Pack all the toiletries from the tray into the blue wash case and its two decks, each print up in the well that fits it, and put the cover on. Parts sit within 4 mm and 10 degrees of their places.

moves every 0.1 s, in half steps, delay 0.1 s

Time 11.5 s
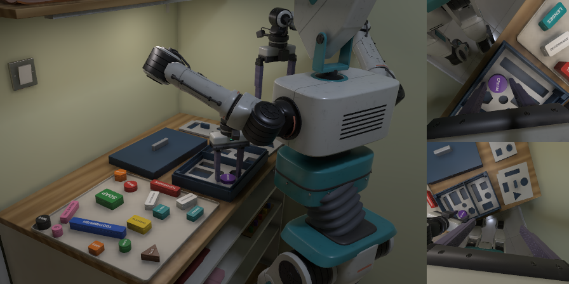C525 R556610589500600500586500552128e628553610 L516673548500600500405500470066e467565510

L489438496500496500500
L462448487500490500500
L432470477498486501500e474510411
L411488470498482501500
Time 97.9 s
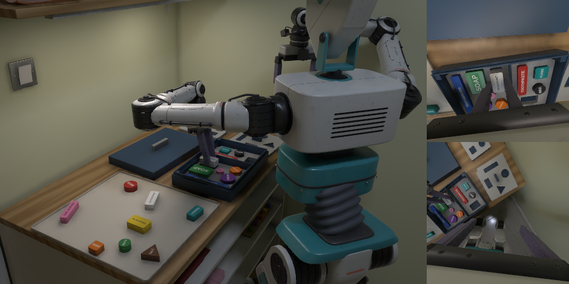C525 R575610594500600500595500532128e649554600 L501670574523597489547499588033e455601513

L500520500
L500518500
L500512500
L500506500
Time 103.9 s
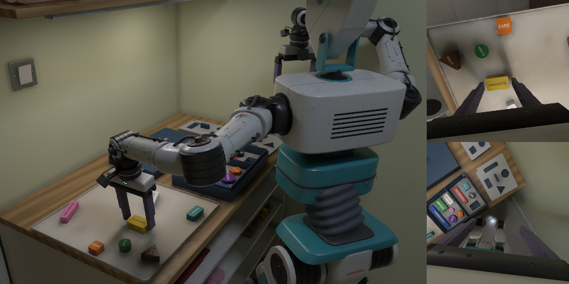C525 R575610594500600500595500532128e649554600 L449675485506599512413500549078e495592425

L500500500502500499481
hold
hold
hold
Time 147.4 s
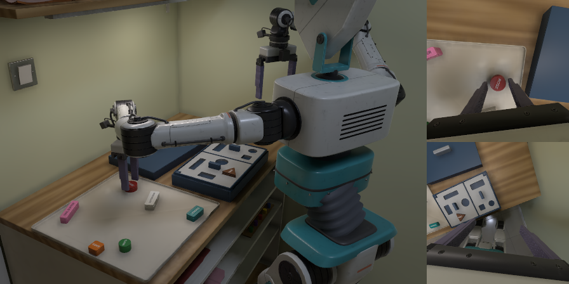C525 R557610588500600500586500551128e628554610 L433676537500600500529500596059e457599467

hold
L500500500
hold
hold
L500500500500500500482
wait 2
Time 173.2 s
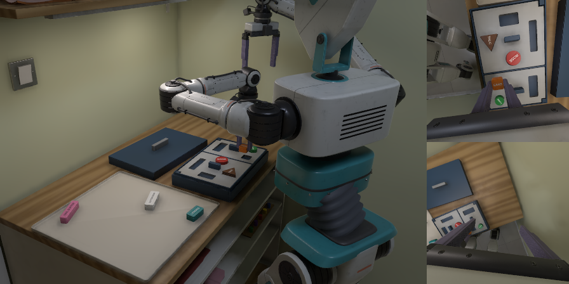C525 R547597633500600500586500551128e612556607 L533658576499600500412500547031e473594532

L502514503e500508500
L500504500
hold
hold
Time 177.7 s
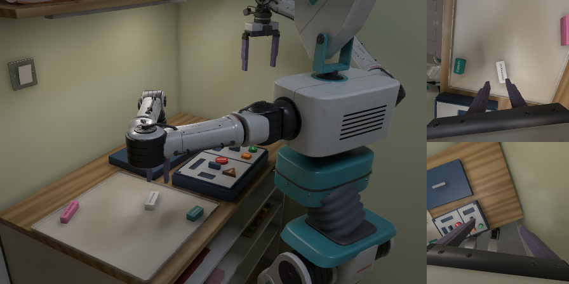C525 R547597633500600500586500551128e612556607 L456664518501600500401501515044e465594443

L490532490
L496516498500498500500
hold
hold
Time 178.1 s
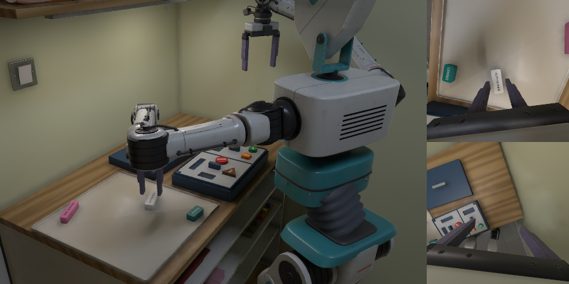C525 R547597633500600500586500551128e612556607 L453670516501600500401501512044e466594443

hold
L501500502
L501502502
L503512500501500502500
L503522500
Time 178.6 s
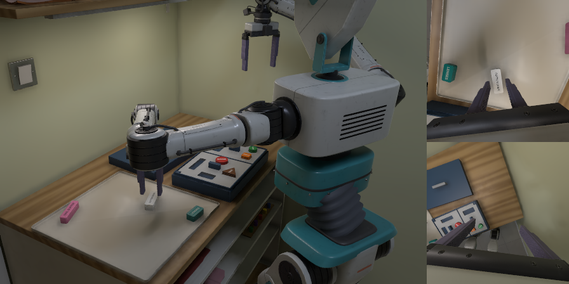C525 R547597633500600500586500551128e612556607 L454670516500600500401500512044e466594443

L501526502
L501526502
L500518500
L500510500
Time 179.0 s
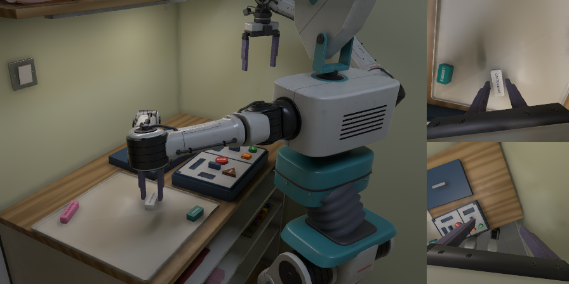C525 R547597633500600500586500551128e612556607 L454675517500600500401500512044e465594443

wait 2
L500500500
hold
L500500500498500501481
hold
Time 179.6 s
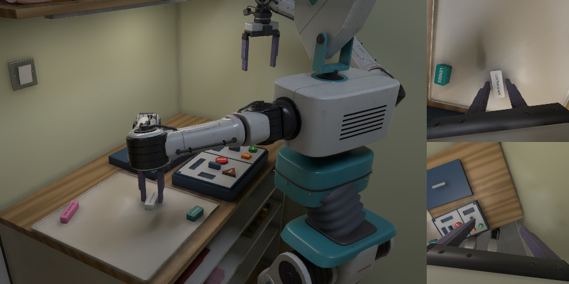C525 R547597633500600500586500551128e612556607 L454677517500600500401500512044e465594444

hold
hold
hold
hold
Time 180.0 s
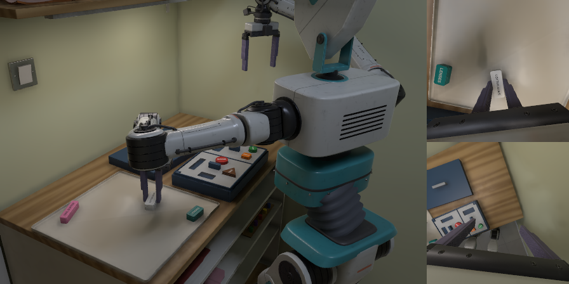C525 R547597633500600500586500551128e612556607 L454677517499600500401499512029e465594444

hold
L500500500500500500495
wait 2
L500488500500500500504
L501470502
L507448509500504500500
L514430522500506500500
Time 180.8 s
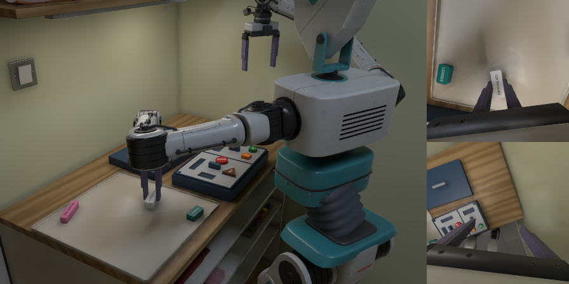C525 R547597633500600500586500551128e612556607 L454674517499600500401499513029e465594443

L529432544500508500500
L543442565500510500500
Re500502500 L550458578499510498500e466500577
L554474582499510498500e467496589
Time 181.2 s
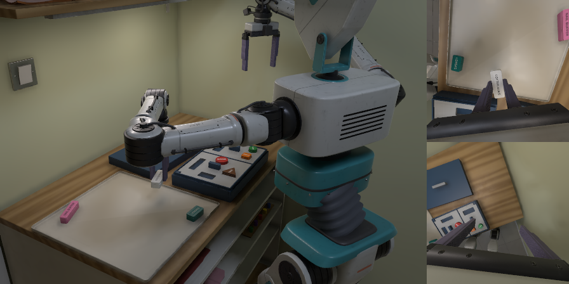C525 R547597633500600500586500551128e612556607 L462658528499600500402499520029e460594456

L553484585500510500500e474496594
L556492585502510499500e481500596
L557496587502510499500e488500598
L557498587502510499500e493500602
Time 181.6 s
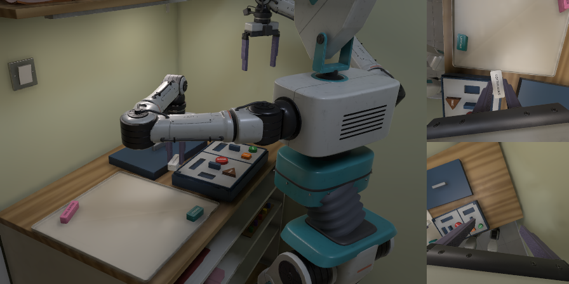C525 R547597633500600500586500551128e612556607 L475655547499600499404500527029e455594478

L557500587503510500500e502500600
L556502585503510500500e509500599
L556500585500508500500e519496599
L555500587500508500500e524494596
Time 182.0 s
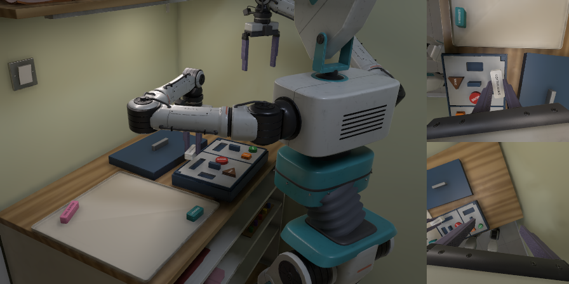C525 R547597633500600500586500551128e612556607 L486655564499600500406499534029e456594495

L555500587503510500500
L556500585503510500500
L556500585502510499500
L555502584502510499500
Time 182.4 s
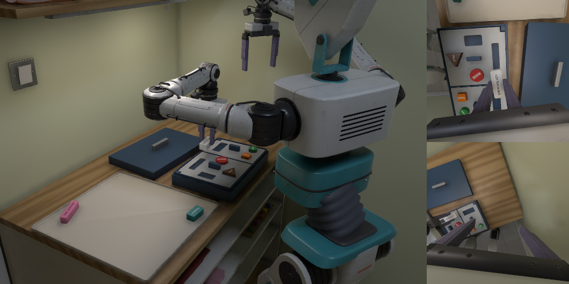C525 R547597633500600500586500551128e612557607 L501655585499600499409500541029e466593522

L548512572503510500500
L537522557503508500500
L519528531
L505526509
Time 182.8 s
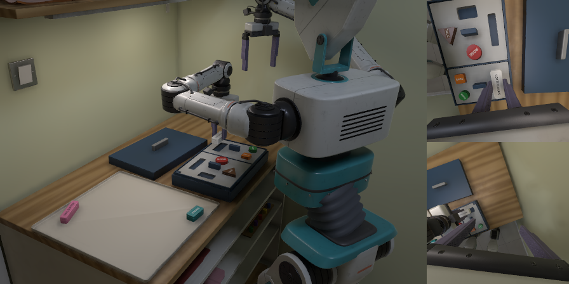C525 R547597633500600500586500551128e612557607 L511658599500600500412500547029e475595534

L498516501
hold
hold
L500500500
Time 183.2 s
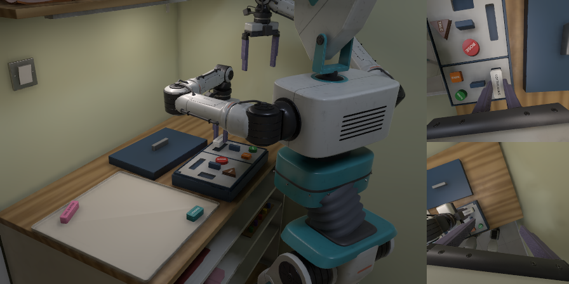C525 R547597633500600500586500551128e612557607 L510661600500600500412500547029e475596534

hold
L500506497
L500512497498502501500
L499516498
L500516500
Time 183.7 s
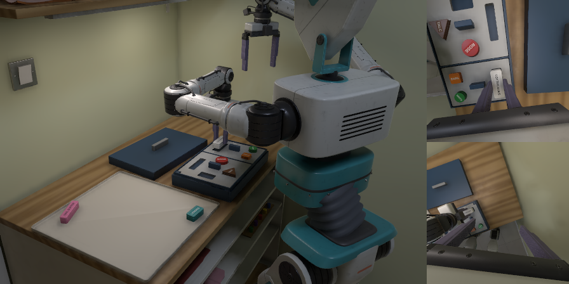C525 R547597633500600500586500551128e612557607 L511663600499600500412499548029e475597534

L500516500e500500500
L500514500
L500512500
L500510500
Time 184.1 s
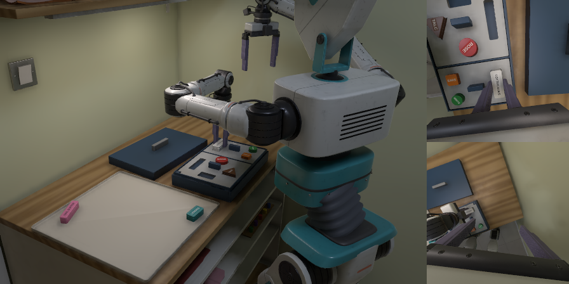C525 R547597633500600500586500551128e612556607 L510666600499600500412499548029e475598534

hold
L500502500
hold
hold
L500500500499500498510
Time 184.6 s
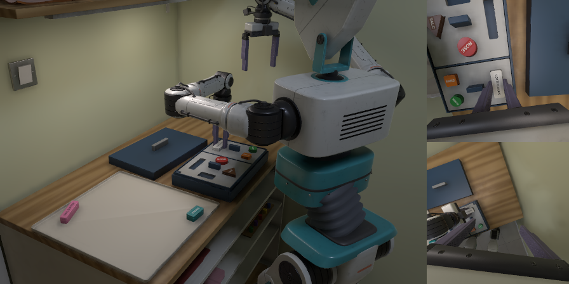C525 R547597633500600500586500551128e612556607 L510668600499600500412499548029e475599534

L500498500499500498508
hold
hold
hold
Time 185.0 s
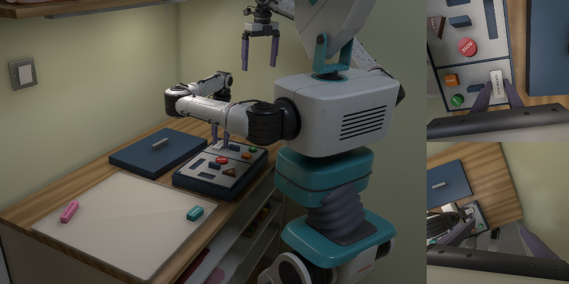C525 R547597633500600500586500551128e612556607 L510667600500600499412500548037e475599534

hold
L500488500
L499472498
L491456492500498500500
L477450480500496500500
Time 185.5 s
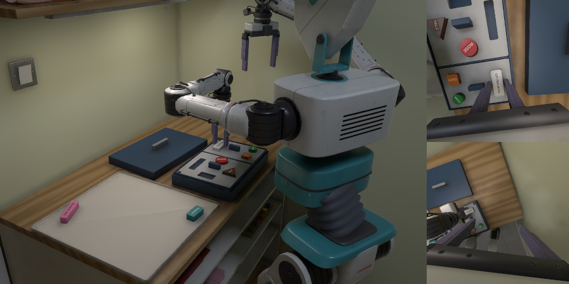C525 R547597633500600500586500551128e612556607 L510664600500600499412500548037e475597534

L453464458500494500500
L429484438500494500500
L420494430500494500500e447496419
L419498429500494500500e457494415
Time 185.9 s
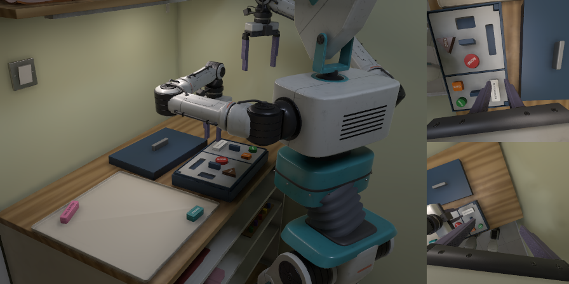C525 R547597633500600500586500551128e612556607 L500657591500600500410500544037e467594524

L420500430500492500500e462498415
L420502430497492500500e471500416
L420502430497492500500
L419500429498492501500
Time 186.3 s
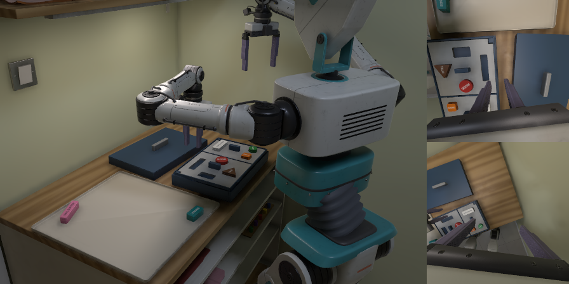C525 R547597633500600500586500551128e612556607 L482656575500600500408500539037e458594504

L419500429500494500500
L420500430500494500500
L420500430498492501500
L420500430498492501500
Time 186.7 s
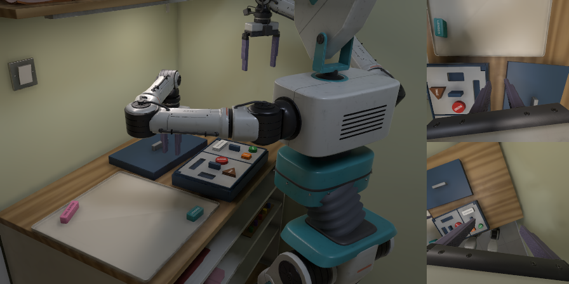C525 R547597633500600500586500551128e612556607 L464656560500600500406500534037e455594485

L419500429498494501500
L418500430500494500500
L419500431500492500500
L420500430498492501500
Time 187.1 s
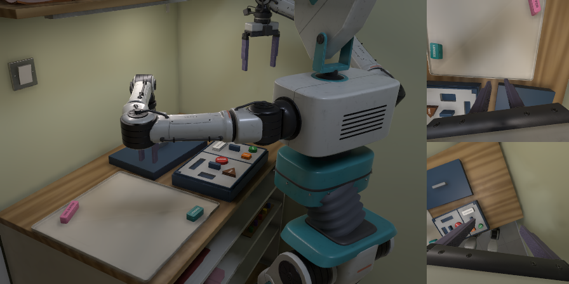C525 R547597633500600500586500551128e612556607 L443656542500600500404500528037e456595467

L419500429498492501500
L419500429498492501500
L420500430498494501500
L420500430500494503500
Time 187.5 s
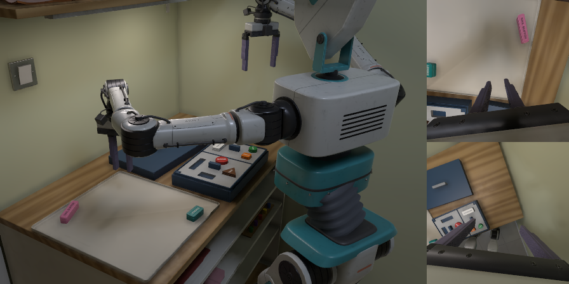C525 R547597633500600500586500551128e612556607 L427656529500600500403500523037e458595461

L420502430501492502500
L419504429500492500500
L419512431498492501500
Re499500498 L424522435500494503500e496496511
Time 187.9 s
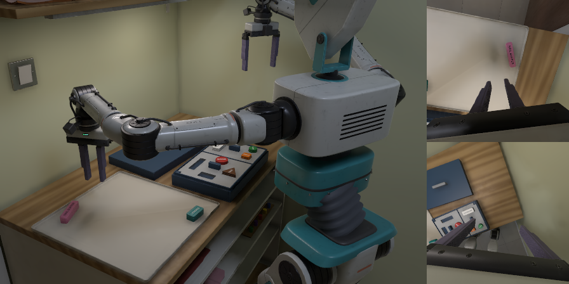C525 R547597633500600500586500551128e612556607 L409657513501600500402501518037e459595457

L434540445500494503500
L448552456500494503500
L470550475498496501500
L489536493
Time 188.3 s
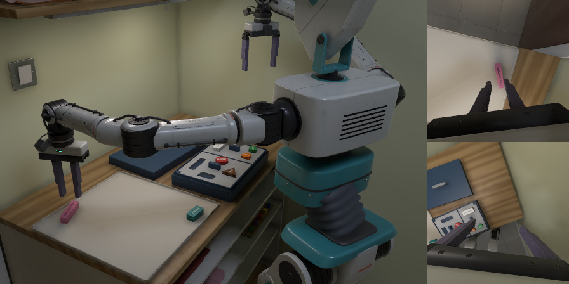C525 R547597633500600500586500551128e612556607 L394665500500600500401500513037e458595461

L497518500500498503500
hold
L500500500500500500500
hold
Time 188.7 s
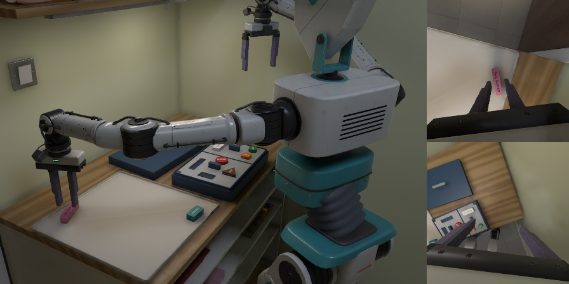C525 R547597633500600500586500551128e612556607 L393670499500600500401500511037e458597462

hold
hold
hold
L501512502
L504522502
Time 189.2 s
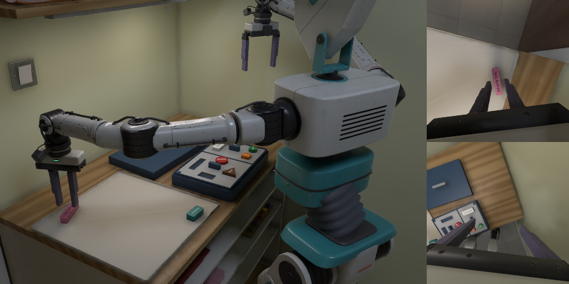C525 R547597633500600500586500551128e612556607 L393670499500600500401500511037e458597462

L503526500
L502524499
L500516500
L500508500
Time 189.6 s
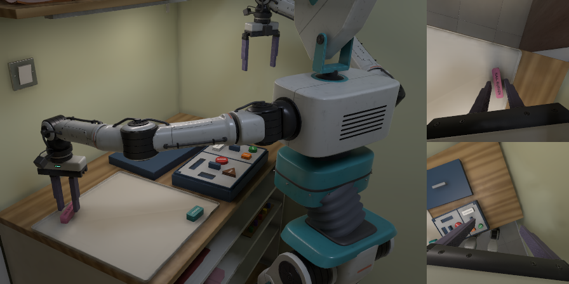C525 R547597633500600500586500551128e612556607 L393675500500600500401500511037e458598462

L500504500
hold
hold
hold
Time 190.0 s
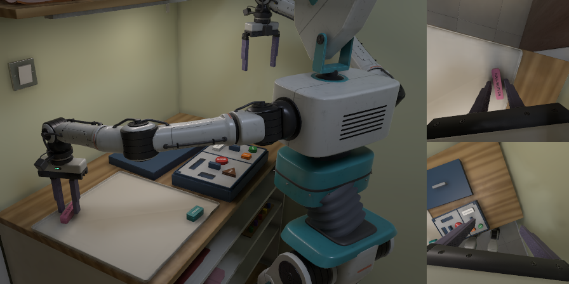C525 R547597633500600500586500551128e612556607 L393676500500600500401500511037e458598462

L500500500500500500480
hold
hold
hold
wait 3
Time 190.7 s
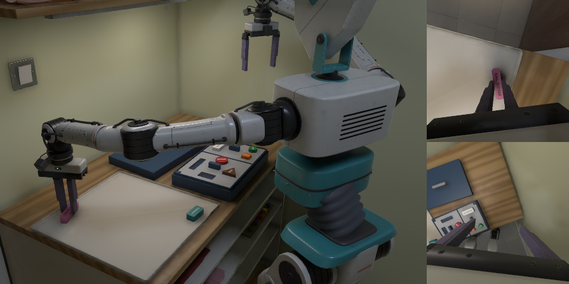C525 R547597633500600500586500551128e612556607 L393676500500600500401500511021e458598462

hold
L500486500500500500493
L501470502500502500504
L512446509500504500500
L526430518500506500500
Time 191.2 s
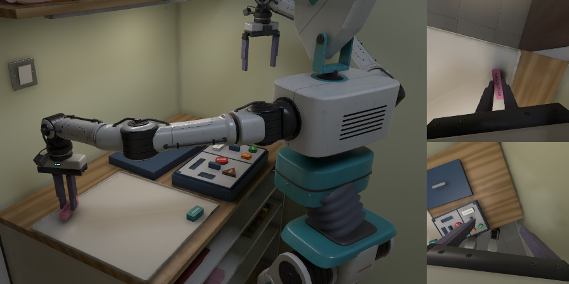C525 R547597633500600500586500551128e612556607 L394670501500600500401500513021e458597460

L547432532500508500500
L567444547499508498500
L577462554499508498500
L583476557500510497500
